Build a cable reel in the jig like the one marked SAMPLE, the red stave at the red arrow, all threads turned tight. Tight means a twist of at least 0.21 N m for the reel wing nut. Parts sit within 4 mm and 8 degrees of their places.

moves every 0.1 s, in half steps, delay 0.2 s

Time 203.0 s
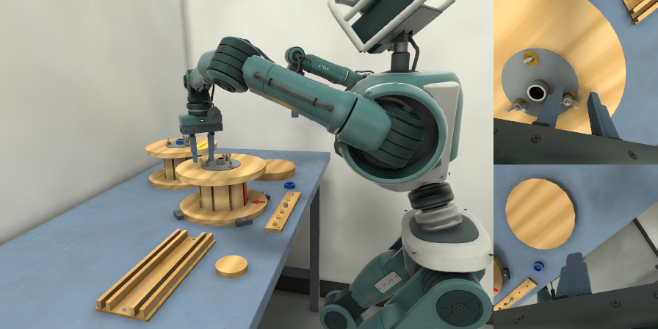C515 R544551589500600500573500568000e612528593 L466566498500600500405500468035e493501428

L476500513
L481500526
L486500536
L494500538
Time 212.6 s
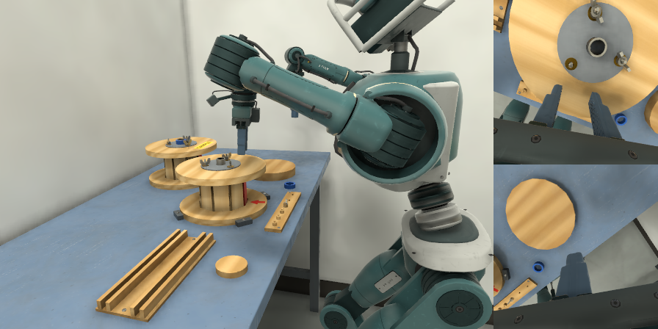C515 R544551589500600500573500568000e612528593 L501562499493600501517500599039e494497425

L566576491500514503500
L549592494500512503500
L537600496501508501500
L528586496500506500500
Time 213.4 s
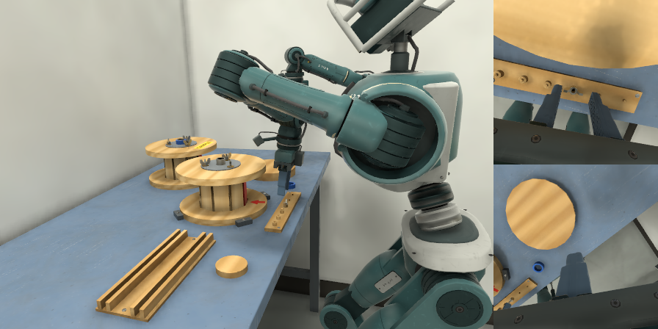C515 R544551589500600500573500568000e612528593 L524593496489599504533500594039e493506436

hold
hold
L501502499498500493497
L503508497495500487500
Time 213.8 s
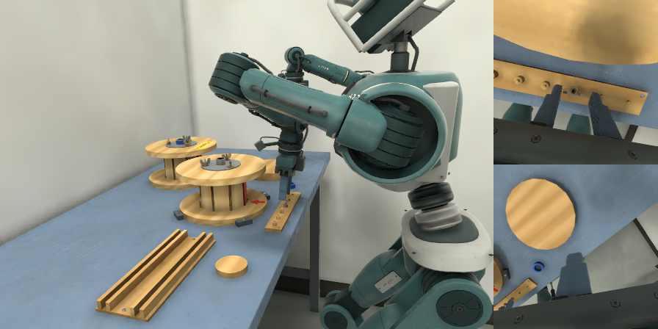C515 R544551589500600500573500568000e612528593 L524594496489599504534500594039e493507436

L503516497495500485500
L503520497495500487500
L503522497497500492500
L501522499
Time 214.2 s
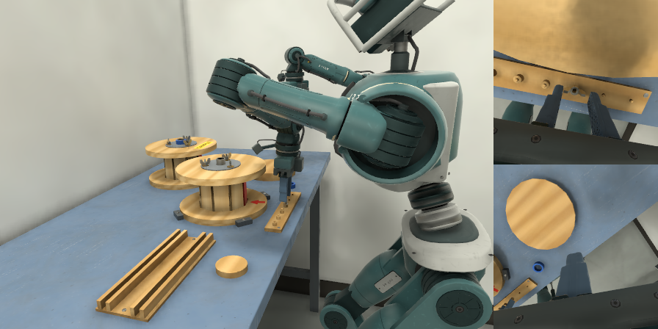C515 R544551589500600500573500568000e612528593 L524596495498600501534500594036e491511435

L500514500
hold
hold
L500500500500500500464
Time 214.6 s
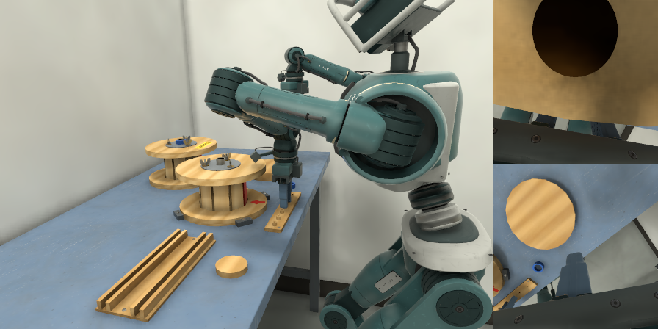C515 R544551589500600500573500568000e612528593 L525600495500600500534500594036e491513435

hold
hold
hold
hold
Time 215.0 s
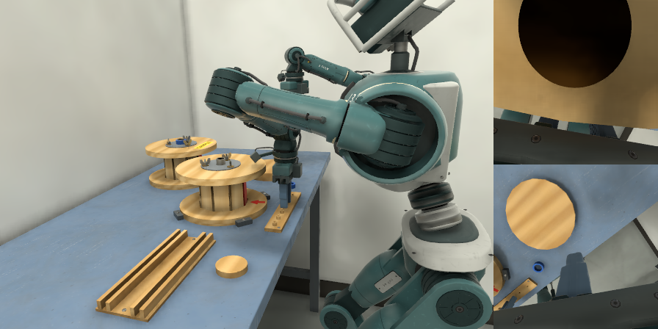C515 R544551589500600500573500568000e612528593 L525600495500600500534500594031e491513435

hold
L500480500
L499454499500498500500
L494426500500490500500
L489408500500476500500e511448474
L480402501500452500500e515442473
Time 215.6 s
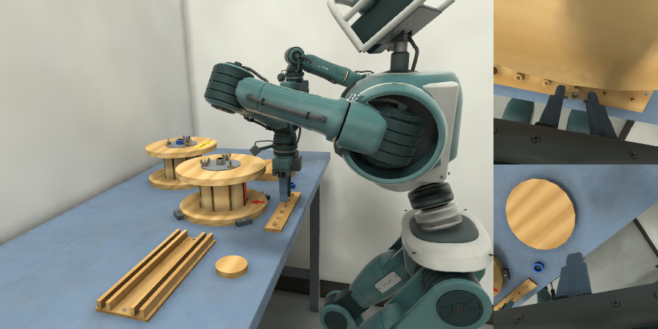C515 R544551589500600500573500568000e612528593 L524591495500600500531500595031e491509432

L473406502500432500500e516446471
L472424501501430499500e515456475
L472444501501432499500e515464481
L469466501500426500500
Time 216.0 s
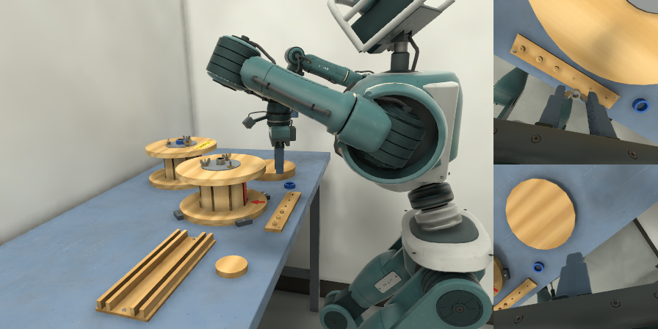C515 R544551589500600500573500568000e612528593 L519571495500600501487499599031e494497426

L465478503500416500500
L463486504501412499500
L462488503501410499500e513478495
L462488503500410500500e516476498
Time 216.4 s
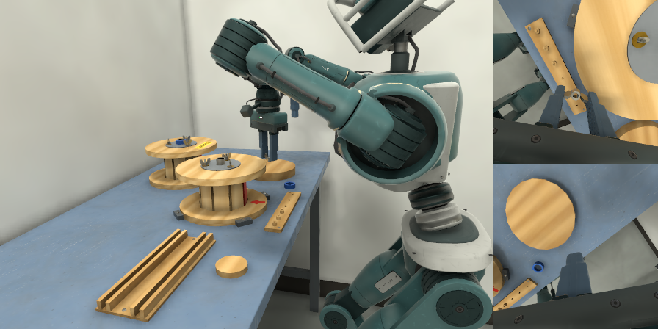C515 R544551589500600500573500568000e612528593 L511565496500600500432500573031e497492424

L462488503500410500500e516478501
L462490503501410501500e516480501
L462488503501410501500e514482502
L462488503501410499500e514482505
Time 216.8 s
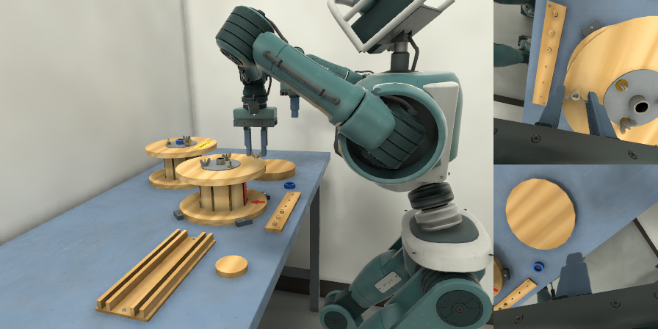C515 R544551589500600500573500568000e612528593 L503563496500600500401500513031e500487424

L462490503501410499500
L462490503500410500500
L462492503500410500500
L465496503501412501500
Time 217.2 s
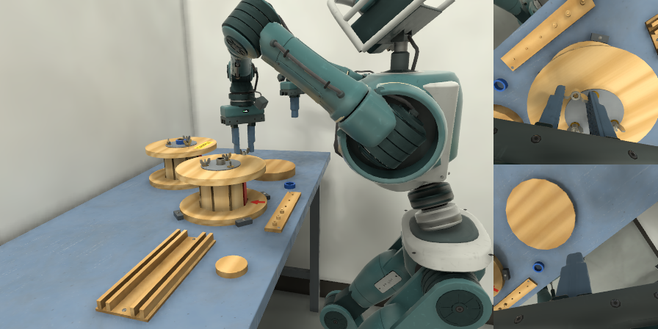C515 R544551589500600500573500568000e612528593 L494560497500600500415500447031e503484425

L468502502501420501500
L475510501500442500500e510496515
L484516502500466500500
L493512502500484500500
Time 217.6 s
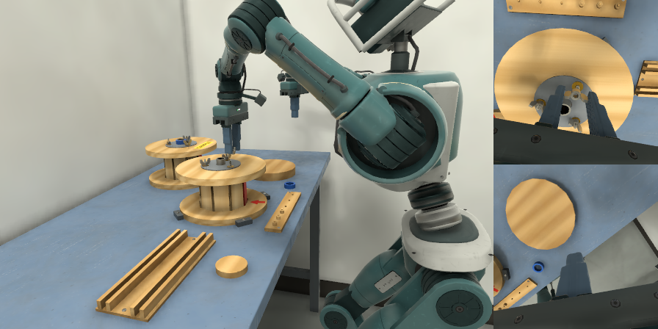C515 R544551589500600500573500568000e612528593 L487561497500600500458500409031e505482428

hold
L501502499500500500500
hold
hold
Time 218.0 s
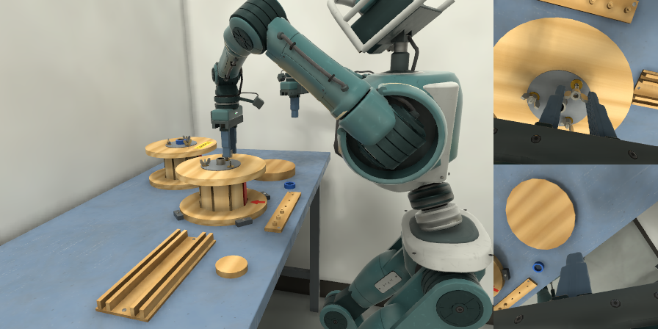C515 R544551589500600500573500568000e612528593 L487562498500600500465500406031e506482429

L499506499
L497512497
L499516499
L500518500
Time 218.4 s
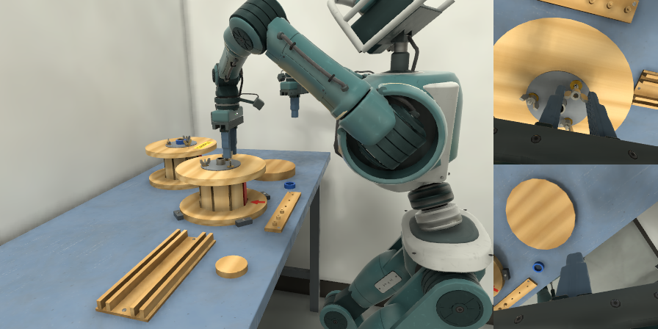C515 R544551589500600500573500568000e612528593 L486564497500600500465500406031e505483429

L500520500
L500518500
L500510500
hold
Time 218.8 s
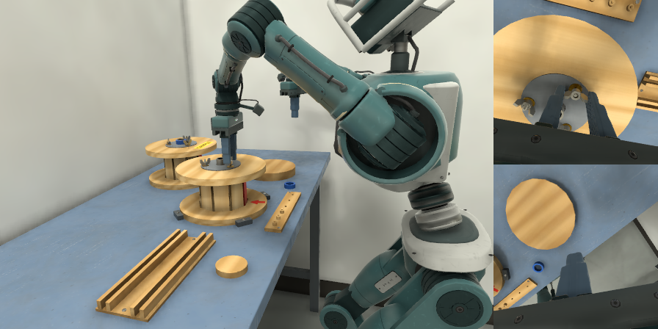C515 R544551589500600500573500568000e612528593 L486568497500600500465500406031e504484429

hold
L500504500500542500500
L500504500500584500500
L500504500500598500500
L499504499499600501500e480522489
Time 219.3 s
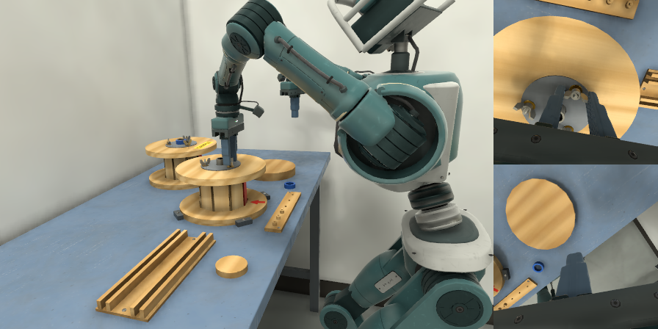C515 R544551589500600500573500568000e612528593 L486568497500600500446500416031e502487428

L499504499499600501500
L499504499499596501510
L499502499499560501504
L499502501
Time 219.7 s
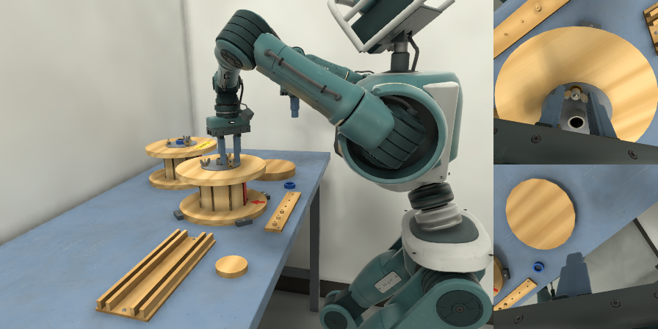C515 R544551589500600500573500568000e612528593 L486568497500600501403500475031e497492425

L502490516500504500500
L502484527
L512490525
L526498516
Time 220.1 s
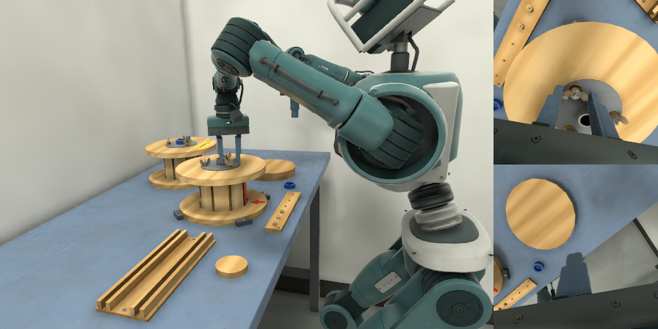C515 R544551589500600500573500568000e612528593 L486566500500600500400500492035e497493428

L533500509
L533500503
L528500493
L519500482
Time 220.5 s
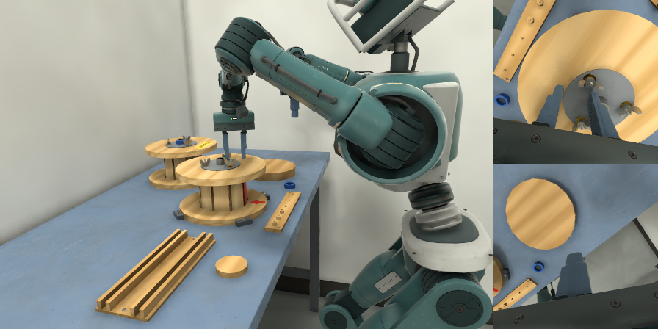C515 R544551589500600500573500568000e612528593 L492566503500600500400500492035e499491430

L512502470e503484476
L506502462
L499502460
L485500469
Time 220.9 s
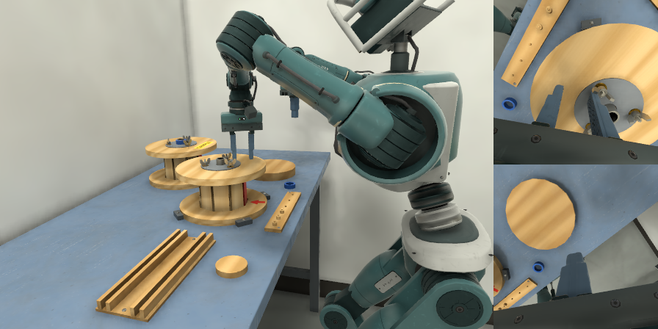C515 R544551589500600500573500568000e612528593 L496566497500600501400500493035e499488425

L474500484
L470500494
L470500505
L475500518
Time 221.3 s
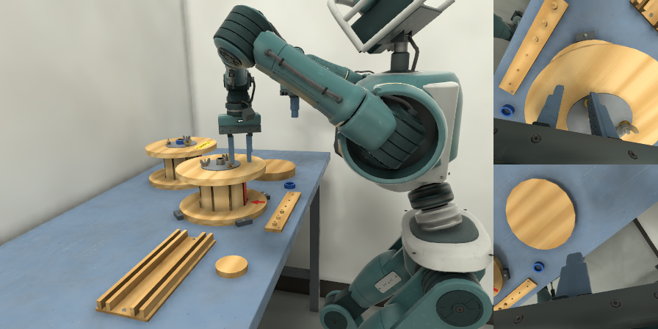C515 R544551589500600500573500568000e612528593 L493566493500600501400500493034e498489421

L485500533
L494500541
L504500539
L515500528
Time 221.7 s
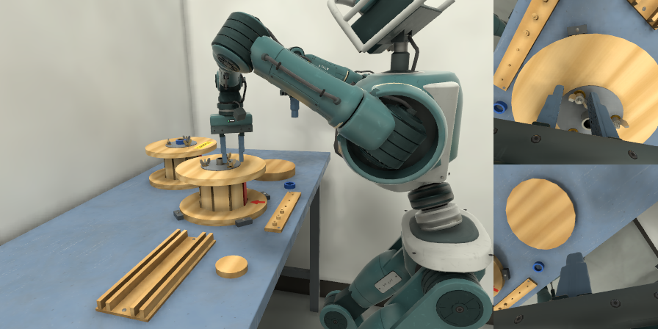C515 R544551589500600500573500568000e612528593 L488566497500600500400500492035e498492426

L525500515
L528500505
L530500495
L526500484
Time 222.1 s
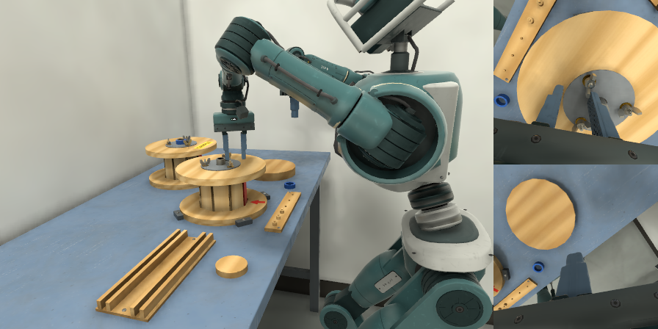C515 R543551589500600500573500568000e612528593 L492566502500600500400500492036e499491430

L516500468
L507500460
L497500462e500488470
L486500471
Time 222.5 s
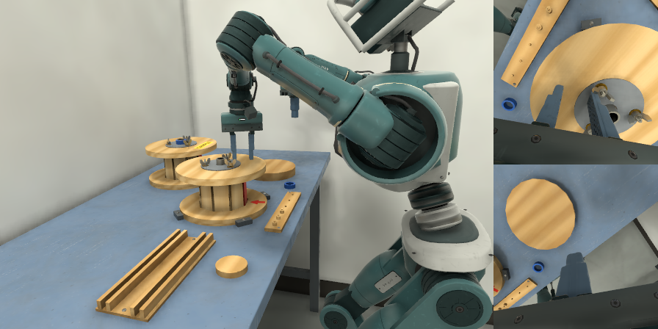C515 R544551589500600500573500568000e612528593 L496567498500600501400500493035e499489424

L475500482
L470502494
L469502507
L475500518
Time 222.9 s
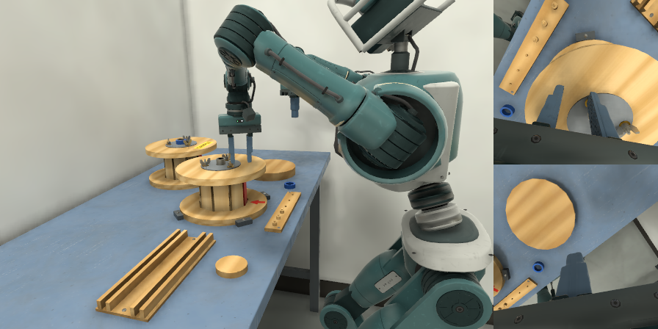C515 R544551589500600500573500568000e612528593 L492567493500600501400500493034e498489421

L484500532
L494500538
L498500528
hold
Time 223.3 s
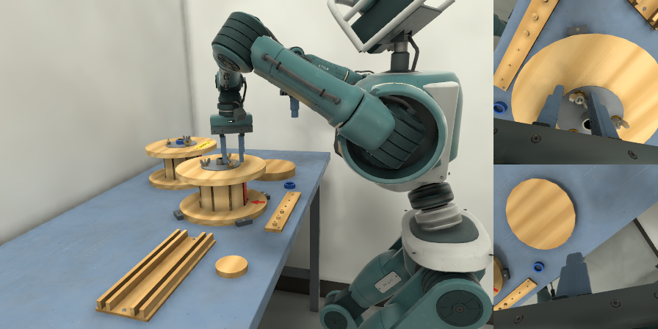C515 R544551589500600500573500568000e612528593 L488567497500600500400500492035e498491426

hold
hold
L506500511
L515500519
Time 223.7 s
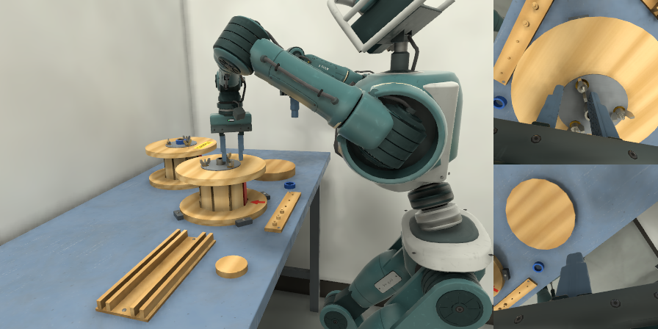C515 R544551589500600500573500568000e612528593 L488567500500600500400500492035e498492427

L523500516
L530500506
L530500495
L525500482
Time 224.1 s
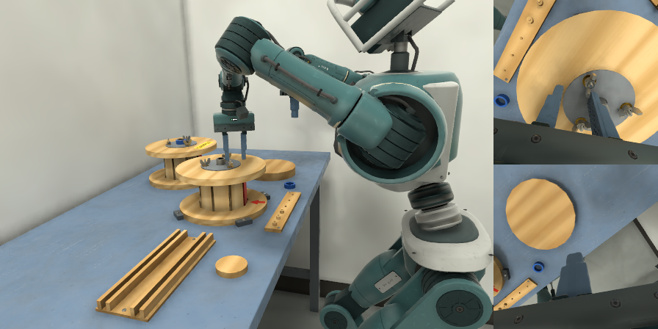C515 R543551589500600500573500568000e612528593 L491567502500600500400500492036e499491430

L516500468
L507500460
L497500462
L485500472
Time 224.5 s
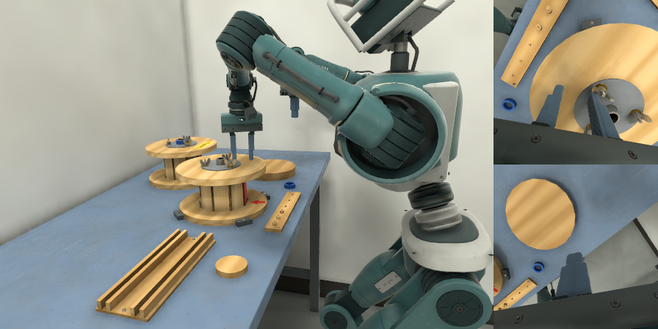C515 R544551589500600500573500568000e612528593 L496567498500600501400500493035e499489424

L475500485
L470500494
L469500504e499504510
L474500516
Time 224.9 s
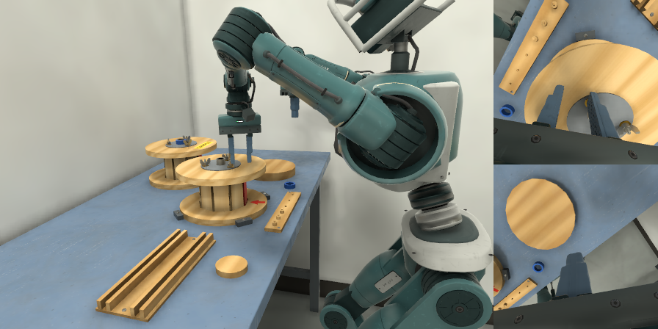C515 R544551589500600500573500568000e612528593 L492567493500600500400500493034e497490421

L484500532
L494500541
L505500538
L515500528
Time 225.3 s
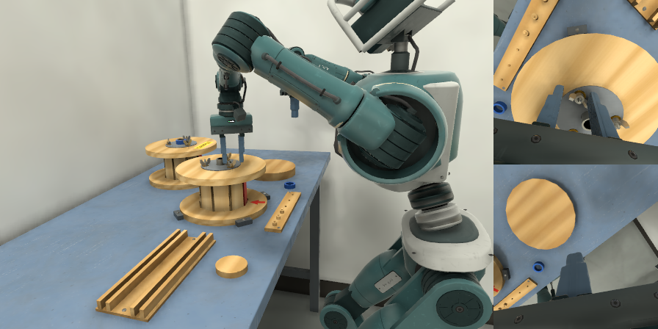C515 R544551589500600500573500568000e612528593 L488567497500600500400500492035e498491426

L523500516
L527500506
L530500495
L528500482
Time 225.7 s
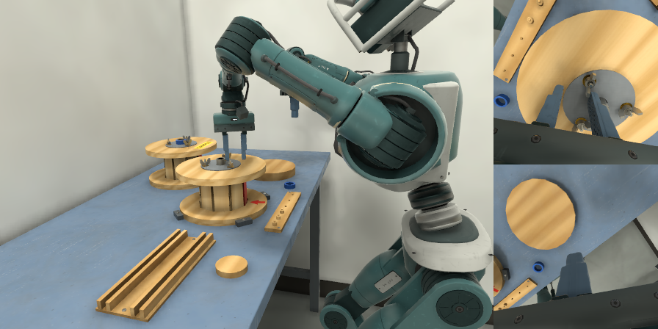C515 R543551589500600500573500568000e612528593 L492567502500600500400500492036e499491430

L517500470
L506500462
L496500461
L486500468
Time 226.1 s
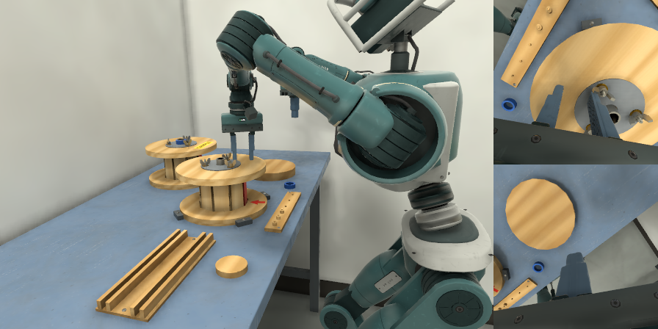C515 R544551589500600500573500568000e612528593 L496567498500600501400500493035e499489425

L475502482
L470502494
L470502505
L474500516
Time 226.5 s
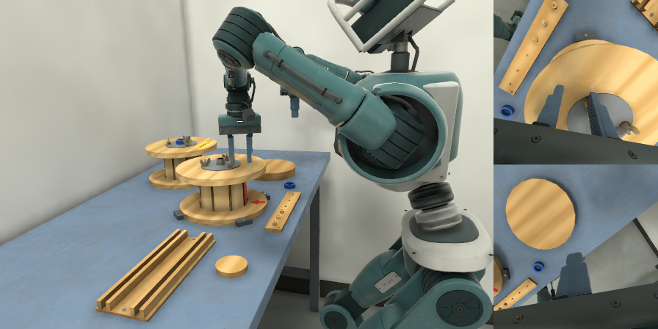C515 R544551589500600500573500568000e612528593 L492567493500600501400500493034e497490421

L484500532
L493502537500500500491e505506538
L492506520
L489512495500506500466
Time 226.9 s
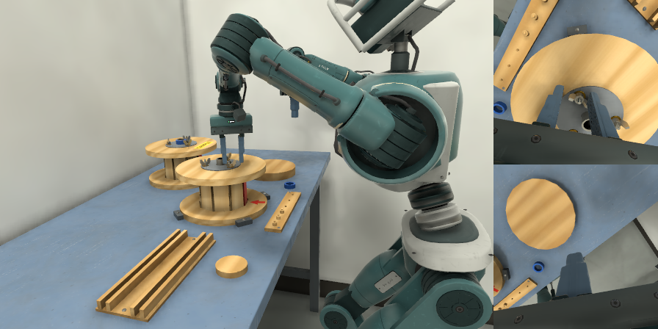C515 R544551589500600500573500568000e612528593 L488567498500600500400500492034e497492426

L491510486500540500500
L498504493499576501500
L500502497499592501500
L497502497499596501500e487520493
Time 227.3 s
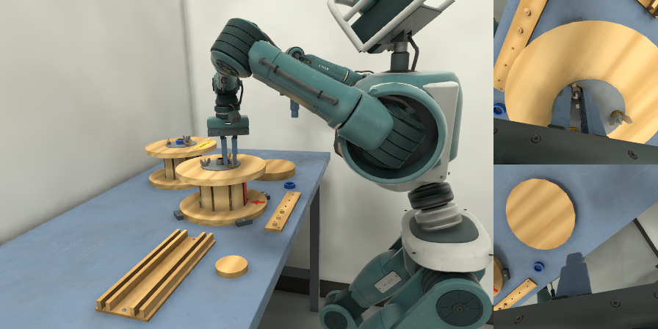C515 R544551589500600500573500568000e612528593 L487569498500600500402500521013e495495425

L497502497499596501500
L497502497499596501500
L497502497499594501500
L496502499499596501500e491516497
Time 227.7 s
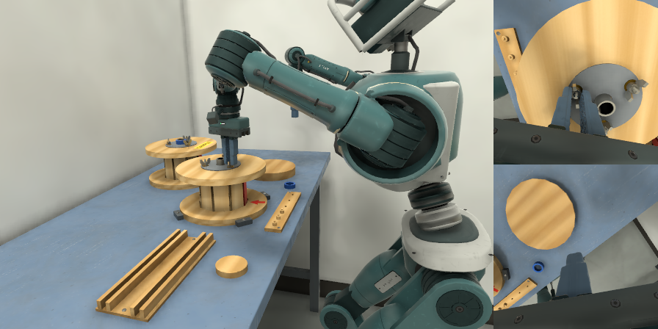C515 R544551589500600500573500568000e612528593 L487569498500600500434500575013e492499423

L496502499499596501500
L496502499499590501500
L496502499500556503500
L494502500501522501500
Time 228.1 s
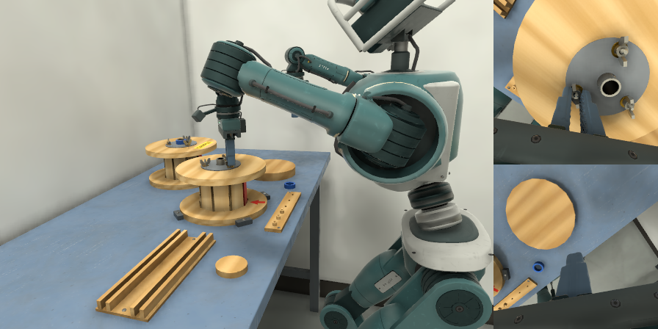C515 R544551589500600500573500568000e612527593 L487569497501600500499500600013e490503423

hold
hold
L497502500501500501511
hold
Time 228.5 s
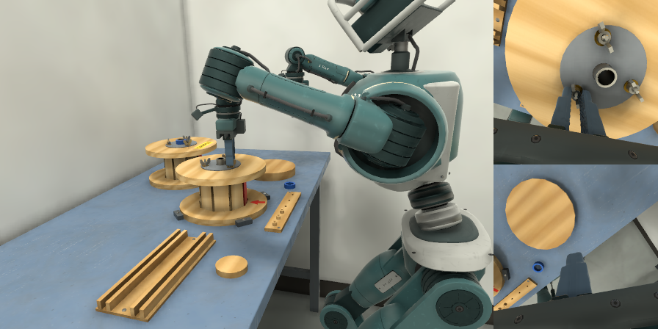C515 R544551589500600500573500568000e612527593 L487569497501600500516500599013e490504423

hold
hold
R500502497500500500540 L500496500
R497514486500500500540 L500480500
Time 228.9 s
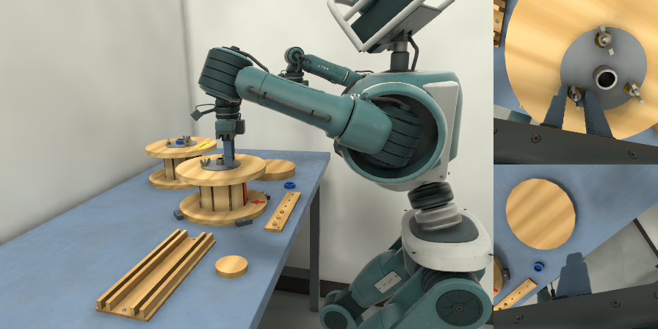C515 R544551589500600500573500568000e612527593 L486569497500600500516500599024e490504422

R493530469500500500540 L500462497
R490548449500500500540 L501456479
R485562434500500500534 L503460453
R484566427500498500500 L502470428e505478431
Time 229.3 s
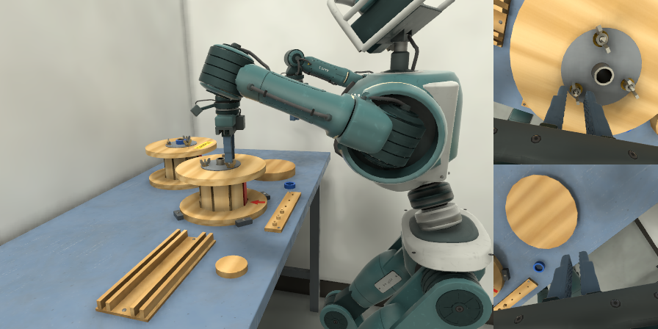C515 R543556584500600500573500568021e613528593 L486563496500600500516500599024e491501420

R483568424 L503482409500500500540
R485570425e476498502 L504486402499500499540
R483570424 L504486402499500499540
R483568424 L504486402500500500540
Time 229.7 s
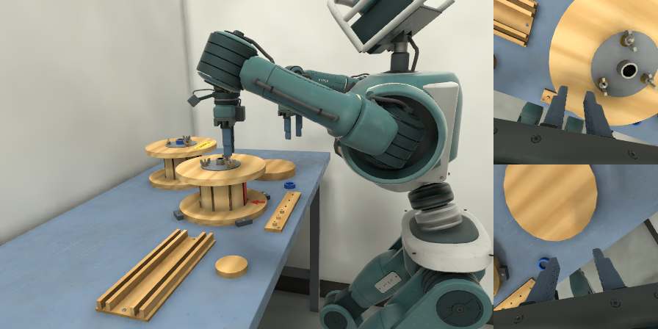C515 R539571568500600500573500569050e608529593 L487558480500600501516499599029e492498401

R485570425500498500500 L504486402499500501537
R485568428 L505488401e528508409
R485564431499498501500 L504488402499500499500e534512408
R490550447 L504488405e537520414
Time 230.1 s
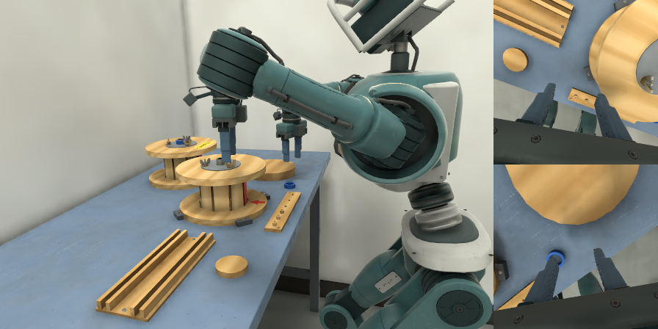C515 R536587552500600501572499569050e596530594 L488554458499600501516499599065e497500380

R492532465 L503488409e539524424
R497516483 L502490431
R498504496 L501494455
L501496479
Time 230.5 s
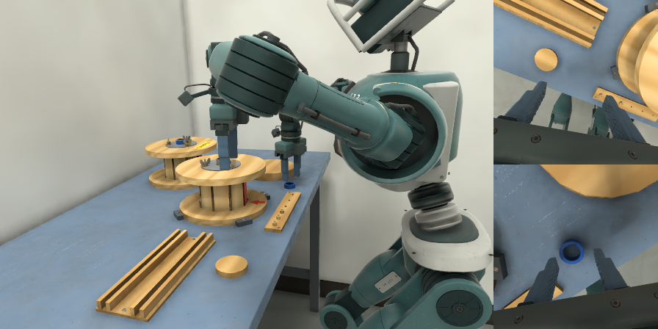C515 R533596541500600500572500570050e588532593 L489551436500600501516499599080e505505363

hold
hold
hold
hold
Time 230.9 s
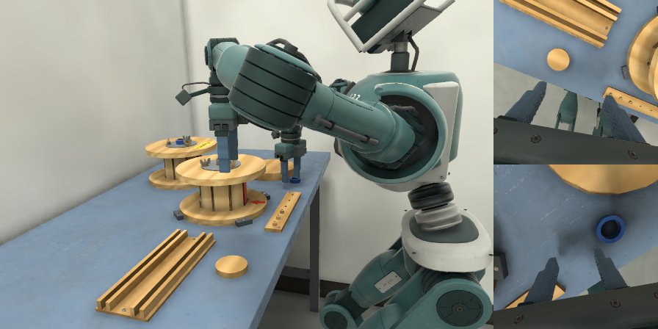C515 R533596541500600500572500570050e588532593 L489551434500600500516500599080e506506361

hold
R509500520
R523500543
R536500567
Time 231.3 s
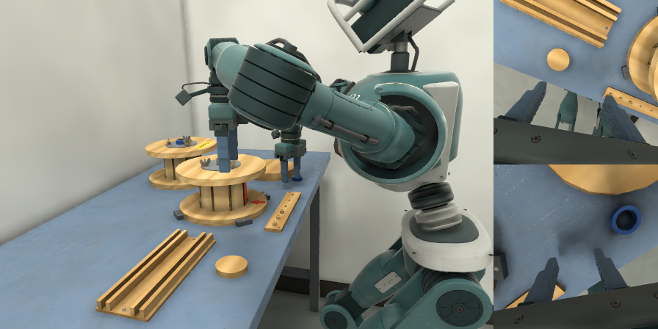C515 R534596542500600500572500570050e590532594 L489551434500600500516500599080e506506361

R542500581
R535500568
R524500547
R511500524
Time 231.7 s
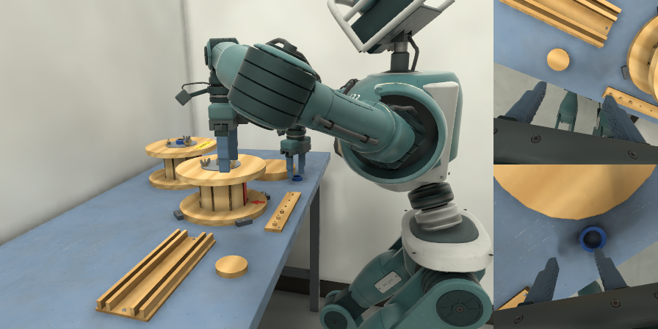C515 R541596557499600500572501570050e609533594 L489551434500600500516500599080e506506361

hold
R500500500
hold
R500502500501500499497
R491512497
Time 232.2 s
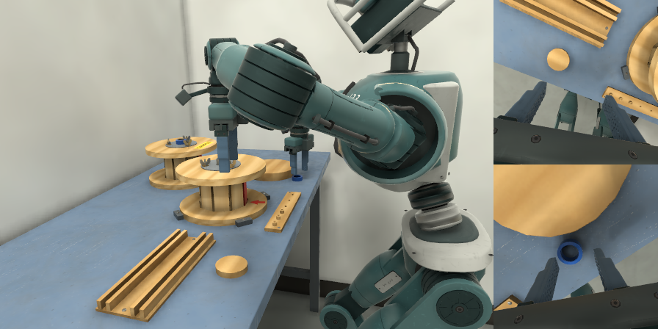C515 R543596561499600500572500570050e612533593 L489551434500600500516500599080e506506361

R484522496
R489526498
R496526499
R499516499
